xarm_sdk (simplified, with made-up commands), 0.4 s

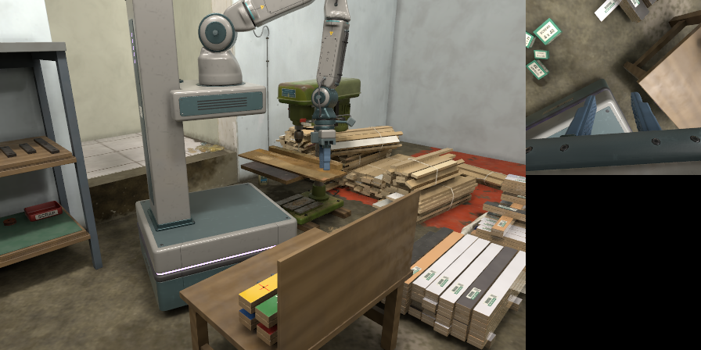R 336 -224 435, -7 -17 -98, -34 -92 18, 46. Base. Camera -356 -1255 831, 39 86 -33, 91 -42 -1
arm.set_servo_cartesian([336.0, -224.4, 435.4, 169.4, 0.4, -20.1])
arm.set_gripper_position(352)
base.move(0.0, 0.0, 0.0)

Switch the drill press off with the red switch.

arm.set_servo_cartesian([379.7, -127.2, 436.6, 168.3, -4.5, -29.5])
base.move(0.1, 0.0, 0.0)
